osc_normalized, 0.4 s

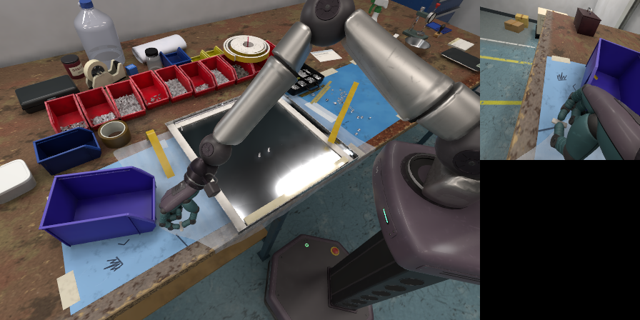R 597 130 57, -16 34 -93, 90 43 0, 0, tips 18 35 106, 19 54 108, 7 43 67, -10 41 60, -21 41 54. Camera 431 361 680, 7 -62 -78, -98 -19 6

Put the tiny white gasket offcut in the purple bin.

[0.339, 0.041, 0.262, 0.546, 0.092, -0.158, 0.99, 0.000, 0.000, 0.000, 0.000, 0.000, 0.000, 0.000, 0.000, 0.000, 0.000, 0.000, 0.000, 0.000, 0.000, 0.000]
